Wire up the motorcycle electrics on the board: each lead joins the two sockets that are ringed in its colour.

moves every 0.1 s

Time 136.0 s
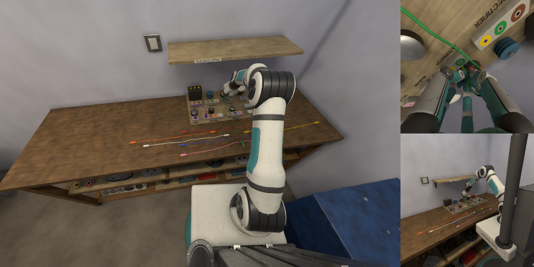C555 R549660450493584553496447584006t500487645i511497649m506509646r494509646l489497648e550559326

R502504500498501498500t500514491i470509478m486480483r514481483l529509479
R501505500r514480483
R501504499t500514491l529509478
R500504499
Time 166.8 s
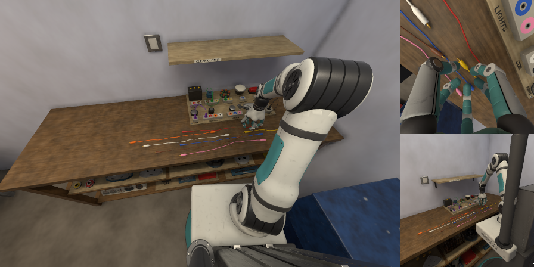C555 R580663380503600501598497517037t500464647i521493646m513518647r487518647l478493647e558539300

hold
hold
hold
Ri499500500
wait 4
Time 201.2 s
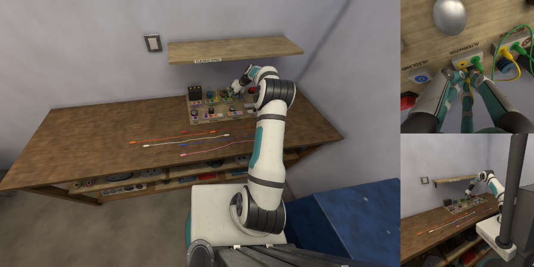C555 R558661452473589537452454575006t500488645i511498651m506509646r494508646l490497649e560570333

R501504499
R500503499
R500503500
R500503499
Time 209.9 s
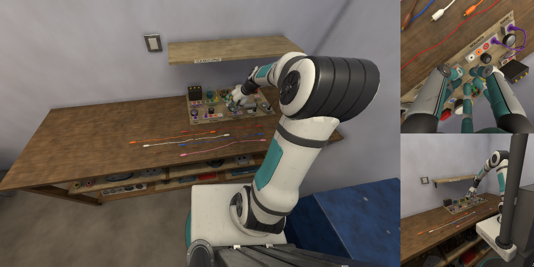C555 R546642399473593524487471595023t500480646i519494647m512515646r489516647l481494647e553536295

R454502476487519505500
R455502476487519504500
R457502476488519503500
R457501477489520502500
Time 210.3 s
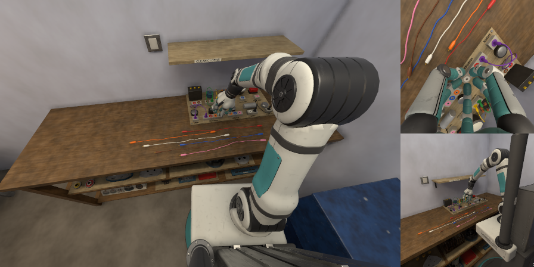C555 R529643389474595516512487598023t500480646i519494647m512515646r489516647l481494647e547534290

R458502477489521501500
R458502477489521500500
R457502476490521500500
R456502475491521499500
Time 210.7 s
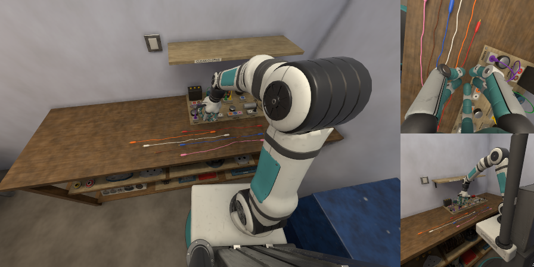C555 R508645378479598507545503589023t500480646i519494647m512515646r489516647l481494647e542533287

R456501475491521498500
R455501475492522497500
R453502474493522497500
R451502472494522497500
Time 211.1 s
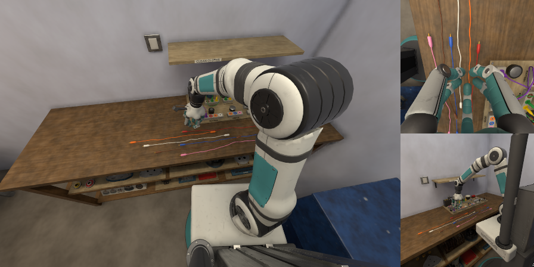C555 R488646367486599502571509570023t500480646i519494647m512515646r489516647l481494647e536533286

R449502471495522497500
R447502471497522496500
R447502470498521496500
R446502469499519497500
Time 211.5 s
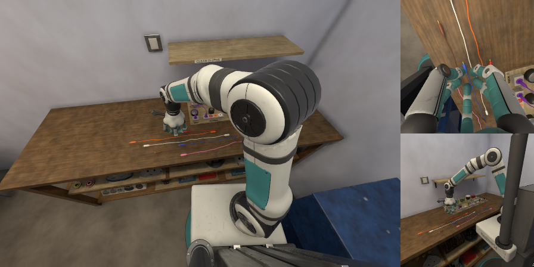C555 R465647354493600501590505544023t500480646i519494647m512515646r489516647l481494647e528535285

R447502469500517498500
R449506471501514498500
R454512474500512498500
R468521482499511497500
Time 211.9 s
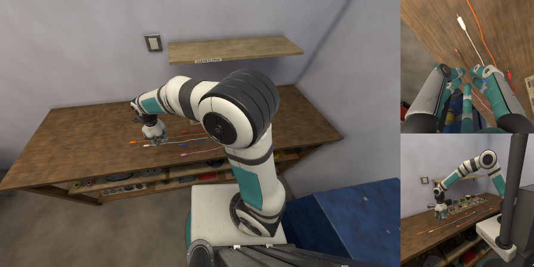C555 R444652342498600503597501525023t500480646i519494647m512515646r489516647l481494647e517538285

R483528490498509496500
R494528496498506497500
R499522499499503499500
R502512500
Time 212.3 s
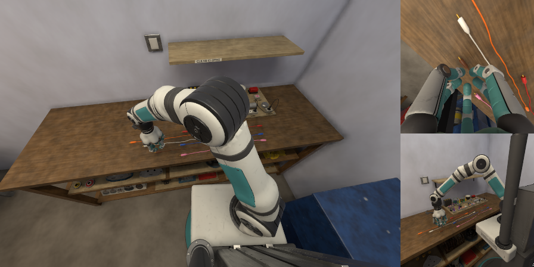C555 R441663341503600501598497517023t500480646i519494647m512515646r489516647l481494647e509544289

hold
hold
hold
R501499499t500489500i503499500m501503500r498502500l498499500
Rt500484500
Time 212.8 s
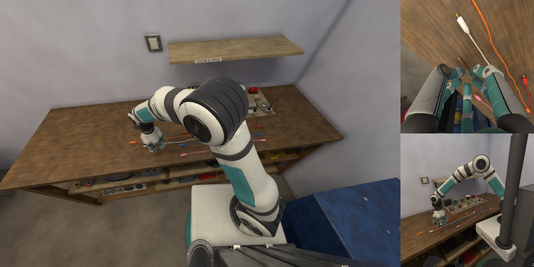C555 R441663341502600501598497517023t500480646i519494647m512515646r489516647l481494647e509544290

Rt500485500i502499500
hold
Rl499500500
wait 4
Ri496501500l504501500
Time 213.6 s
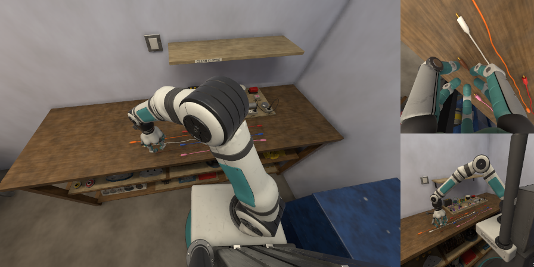C555 R441663341502600501598498517038t500464646i521493647m513518646r487518647l479493647e509544290

hold
hold
hold
hold
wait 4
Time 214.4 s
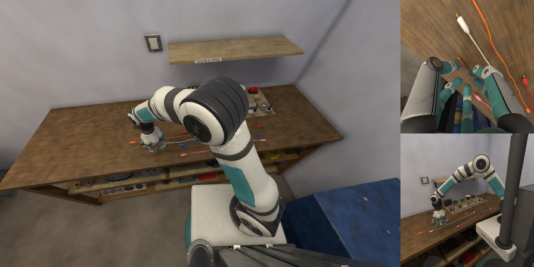C555 R441663341502600501598498517038t500464646i517494647m513518646r487518647l483494647e509544290

R501505498
R501511497
R501516496
R501516497
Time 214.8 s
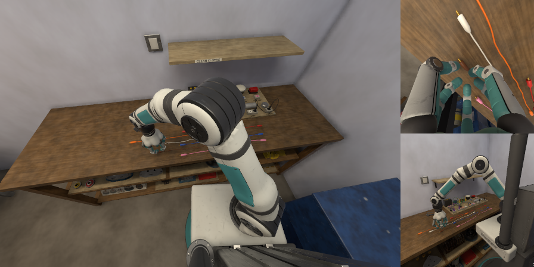C555 R442667340503600501598497517038t500464646i517494647m513518646r487518647l483494647e507545290

R501515498
R501513498
R501511499
R501508499
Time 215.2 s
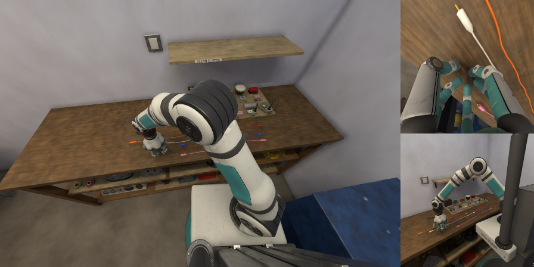C555 R442674339502600501598497517038t500464646i517494647m513518646r487518647l483494647e505547292

R502506499
R501505499
R501504500
R501502499
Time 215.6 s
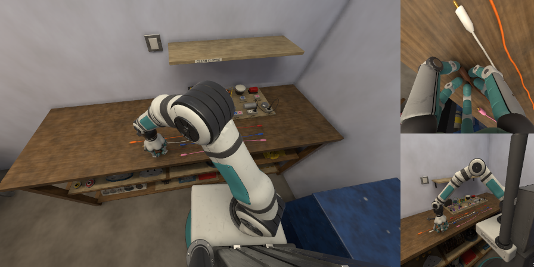C555 R442676339502600501598497517038t500463646i517494647m513518646r487518647l483494647e504548293

R501501499
Rt500501500
hold
Rt500501500
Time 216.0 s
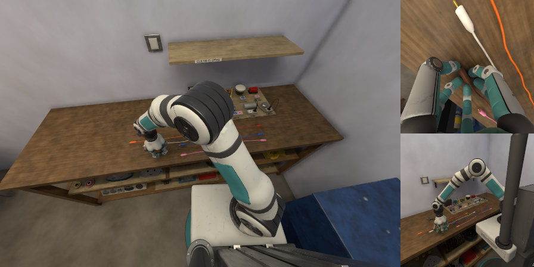C555 R442677339502600501598498517038t500464646i517494647m513518646r487518647l483494647e503548293

Rt500501500
Ri497501500m498497500r502497500l503501500
Rt500500501
Ri497501500m498497500r502497500l503501500
